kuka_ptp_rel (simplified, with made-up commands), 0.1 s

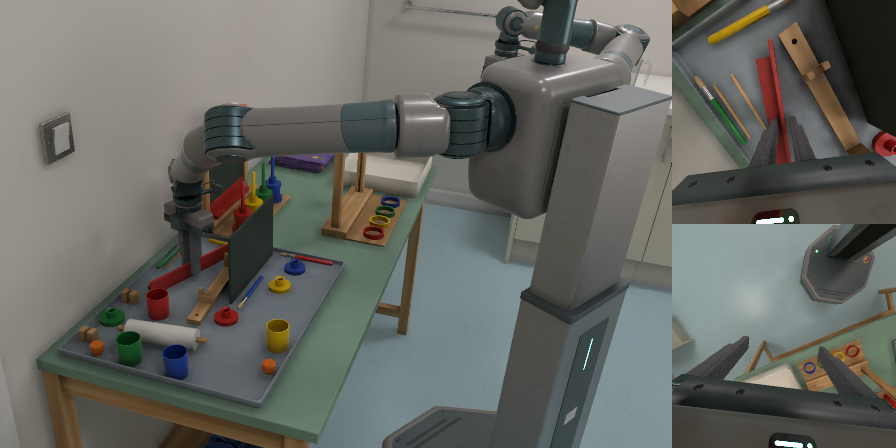R joints 104 75 -90 131 -79 98 -123, 423 -384 1110, 1 0 -100, 0 100 0, 128. L joints 85 52 -122 71 100 -55 119, 635 510 791, 0 0 -100, -98 -22 0, 22. Torso joints 769. Base. Camera -665 1206 1671, 66 -60 -46, -65 -76 6

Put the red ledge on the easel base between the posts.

L: PTP_REL {A1 0.00, A2 -0.04, A3 -0.06, A4 -0.07, A5 0.09, A6 0.04, A7 -0.06}
